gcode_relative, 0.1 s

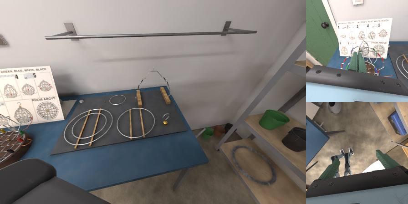R 383 -354 275, -1 0 -100, -1 -100 0, 110. L 152 707 263, 72 60 -34, 52 -80 -31, 1. Base. Head 18 40. Camera 212 26 466, 73 24 -64, 31 -95 0

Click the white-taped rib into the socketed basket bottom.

T2 G91 G1 X0.1 Y0.0 Z-5.5 A-0.3 B0.2 C0.0 S0.5
